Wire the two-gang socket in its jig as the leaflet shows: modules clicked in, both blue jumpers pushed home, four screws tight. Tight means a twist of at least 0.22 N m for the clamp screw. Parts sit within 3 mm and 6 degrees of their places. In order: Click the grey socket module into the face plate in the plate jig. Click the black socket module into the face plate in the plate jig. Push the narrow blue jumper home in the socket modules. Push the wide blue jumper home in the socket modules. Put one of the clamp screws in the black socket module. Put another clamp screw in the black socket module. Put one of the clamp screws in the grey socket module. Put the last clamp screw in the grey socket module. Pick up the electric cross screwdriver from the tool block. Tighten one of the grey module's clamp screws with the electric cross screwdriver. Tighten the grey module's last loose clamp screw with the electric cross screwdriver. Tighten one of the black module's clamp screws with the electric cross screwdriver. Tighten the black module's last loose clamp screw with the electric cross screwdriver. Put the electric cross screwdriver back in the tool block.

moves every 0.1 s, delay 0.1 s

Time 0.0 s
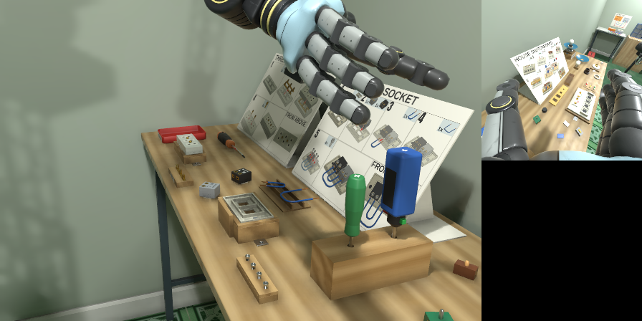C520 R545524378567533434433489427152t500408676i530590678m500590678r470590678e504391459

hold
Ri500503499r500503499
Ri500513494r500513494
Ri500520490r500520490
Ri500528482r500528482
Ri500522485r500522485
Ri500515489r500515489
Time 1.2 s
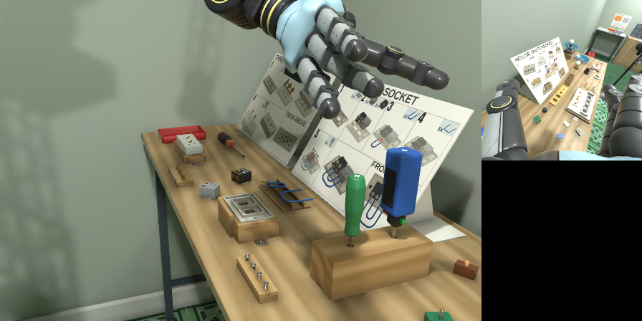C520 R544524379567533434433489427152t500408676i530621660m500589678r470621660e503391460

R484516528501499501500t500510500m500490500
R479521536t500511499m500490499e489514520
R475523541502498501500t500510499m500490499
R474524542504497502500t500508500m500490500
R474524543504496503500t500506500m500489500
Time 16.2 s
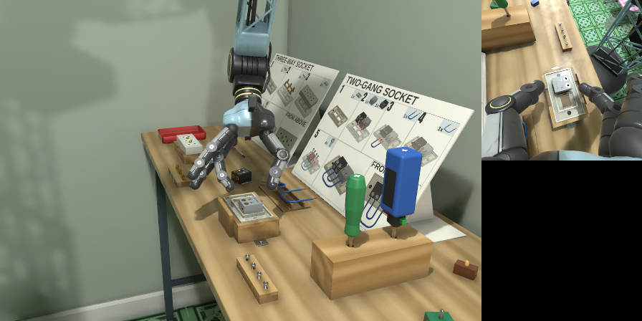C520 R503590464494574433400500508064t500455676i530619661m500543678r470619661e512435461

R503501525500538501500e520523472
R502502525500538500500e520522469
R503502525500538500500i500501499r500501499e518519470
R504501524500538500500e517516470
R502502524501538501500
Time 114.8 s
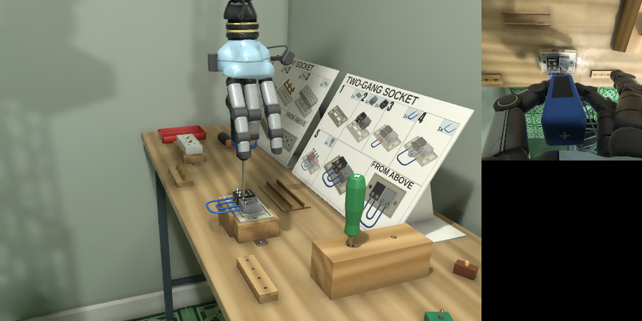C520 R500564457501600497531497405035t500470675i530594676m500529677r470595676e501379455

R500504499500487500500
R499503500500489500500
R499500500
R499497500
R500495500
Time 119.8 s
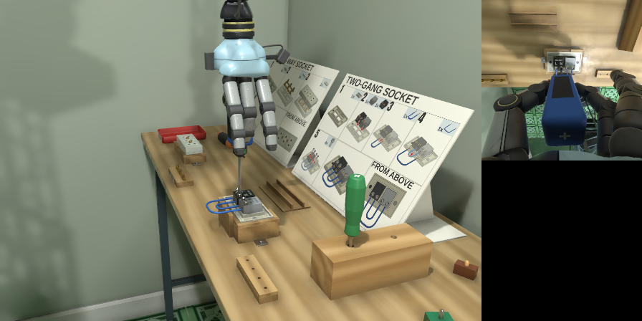C520 R498564462501600497530497405035t500471674i530594676m500529677r470595676e497379459

R499506500500488500500
R500505499499487500500
R500503499499489500500
R499500500500494500500
R499498499
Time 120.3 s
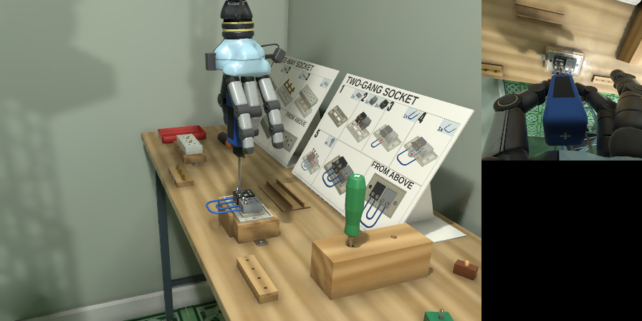C520 R498564462502600497546497411035t500471674i530594676m500529677r470595676e496379460

R500496499
R500494500
R500492500
R500492500500501500500
R499492504500507500500
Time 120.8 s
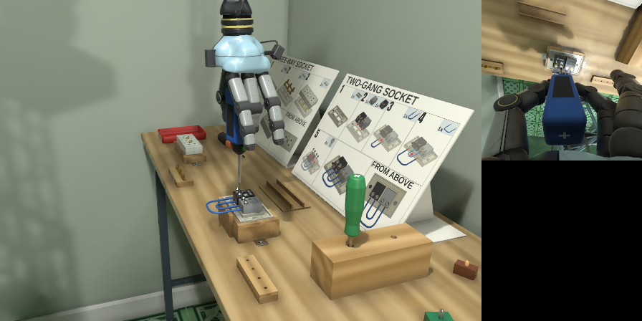C520 R498561462502600497547497412035t500470675i530594676m500529677r470595676e495376460

R497494509500513500500
R496497511500515500500
R497500509500513500500
R498501505
hold
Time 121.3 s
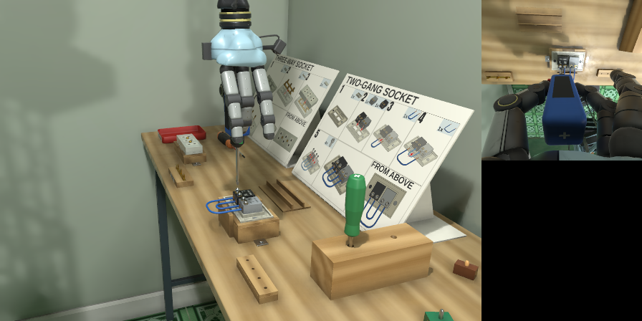C520 R496560466501600497529497404035t500470675i530594676m500529677r470595676e491375463

hold
hold
R501500499499500501500
R501502499
R501503499
R500504499
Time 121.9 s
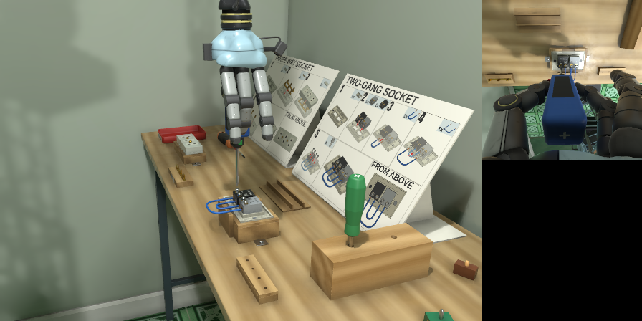C520 R496560466500600496528496404035t500470675i530594676m500529677r470595676e489376465

R501504499
R500505500
R500506501
R500508500
R500510500
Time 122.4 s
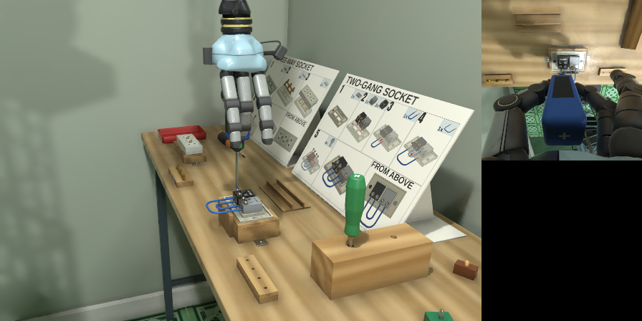C520 R497562466501600496528496404035t500470675i530594676m500529677r470595676e491378465

R500511499
hold
hold
hold
hold
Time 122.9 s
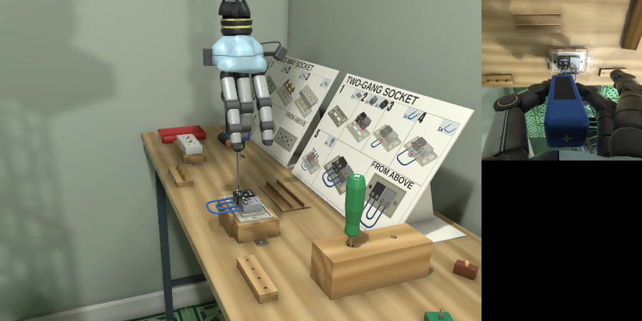C520 R497563466501600497528497404035t500471674i530594676m500529677r470595676e492378464

R499510500
hold
hold
hold
hold
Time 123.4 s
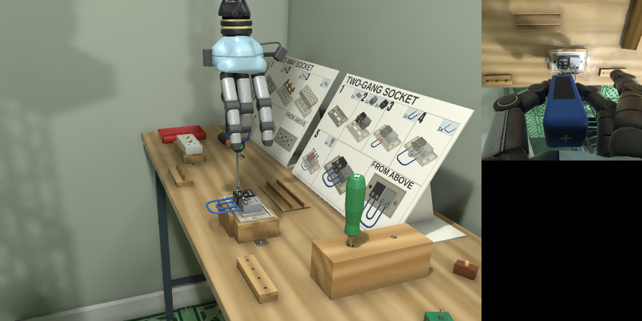C520 R497563466501600497528497404035t500471674i530594676m500529677r470595676e491378465

hold
hold
hold
hold
hold
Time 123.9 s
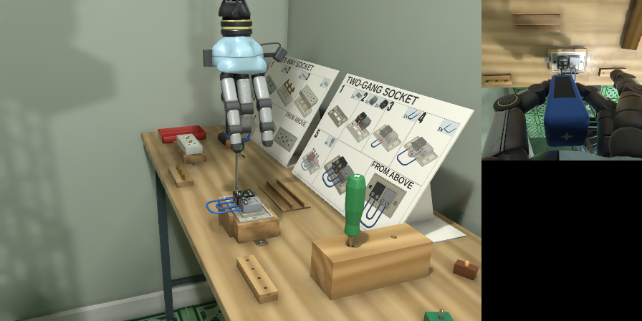C520 R497563466501600497528496404035t500471674i530594676m500529677r470595676e491379465

hold
hold
hold
hold
hold
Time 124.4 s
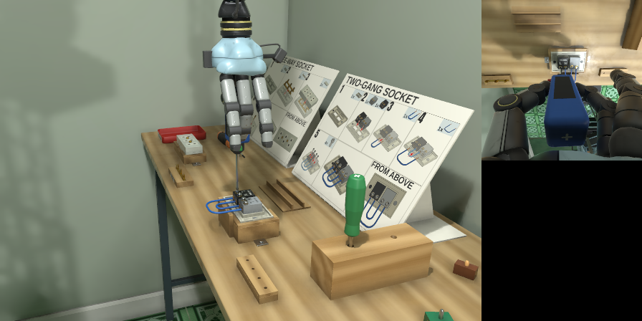C520 R496564466501600496528496404035t500471674i530594676m500529677r470595676e492379465

hold
R500506500
hold
hold
R500505500500494501500
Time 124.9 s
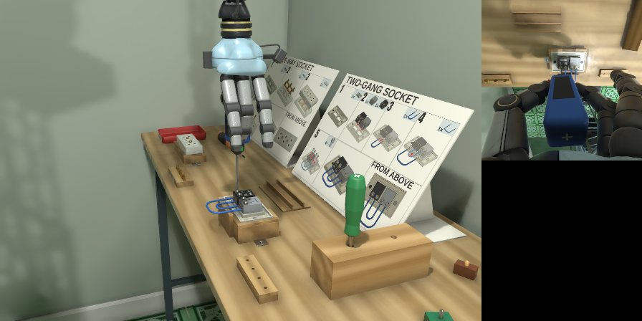C520 R497564466501600497530496405035t500471674i530594676m500529677r470595676e492379465

R500505500500488501500
R500504499500487500500
R500502499500489500500
R500500500
R500497500500498500500
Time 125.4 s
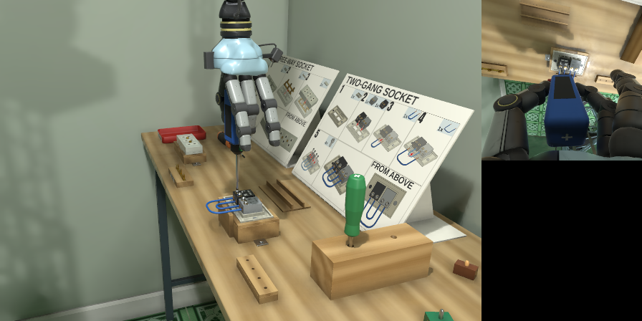C520 R497564466501600497547497412035t500471674i530594676m500529677r470595676e492379464

R500495500
R500493499
R500492499
R500492500
R500490500
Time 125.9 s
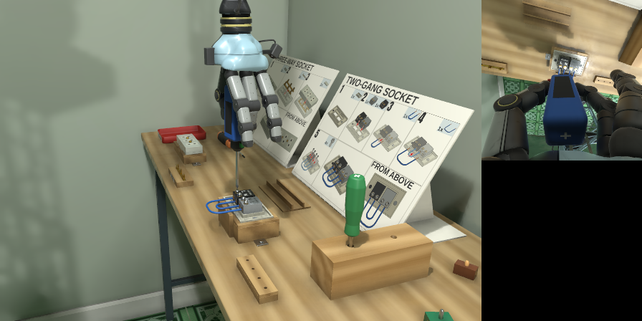C520 R497561466501600497548497412035t500470675i530594676m500529677r470595676e490376464

R499490500
R499493500
R500497500
hold
hold
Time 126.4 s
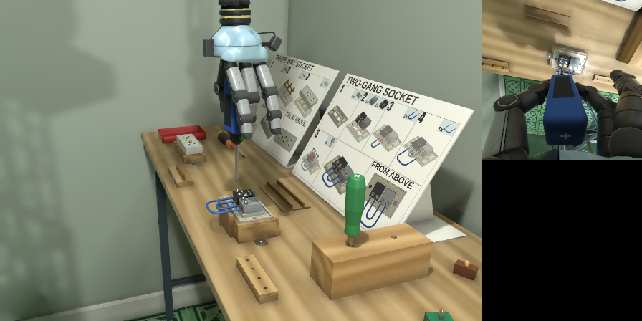C520 R496558466501600497548497412035t500470675i530594676m500529677r470595676e488374464

hold
R507493495
R516488489
R528490480500502500500t500526491m500461483
R536496472500503500500
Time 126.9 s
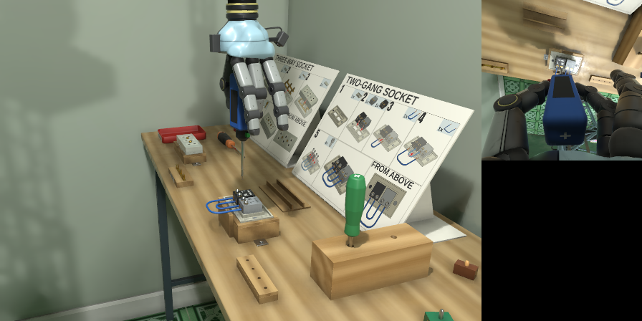C520 R502555462501600497547497412035t500470675i530594676m500529677r470595676e490371460

R542500469500504500500
R544501468500504500500
R544501467500505500500e525505473
R543501468500505500500e524506473
R545501468500505499500e521506475
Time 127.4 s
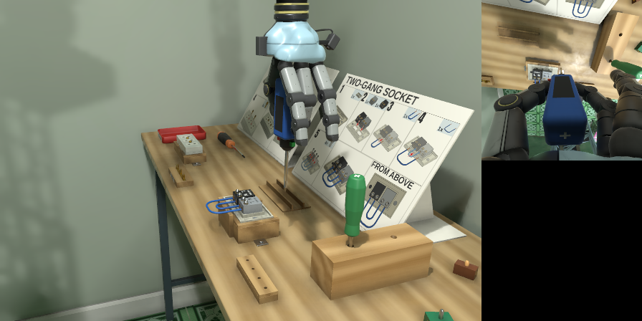C520 R522556447500600497541497409035t500471675i530594676m500529677r470595676e501372449

R545501467499504499500e519507477
R544500468499504499500e517506478
R544500468500504499500e517508479
R543501468500505499500e516510480
R542501469500505499500e515510481
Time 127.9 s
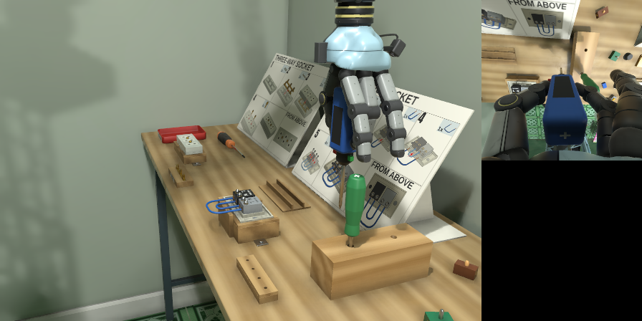C520 R546557431501600496534496406035t500471675i530594676m500529677r470595676e511376437

R538501472
R532502476500502499500
R524505483
R516507489
R507509495
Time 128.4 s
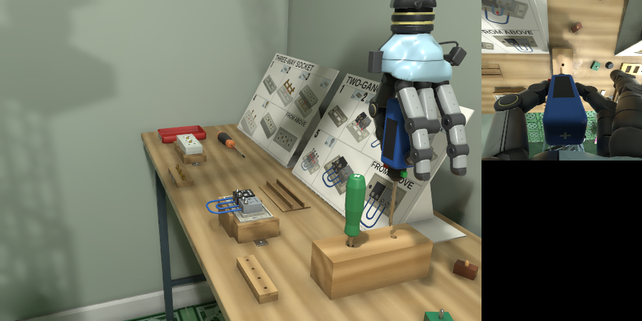C520 R563559419501600496529496404035t500471675i530594676m500529677r470595676e518382429

R502510498
R500511500
R499513500
R499519500
R500524500
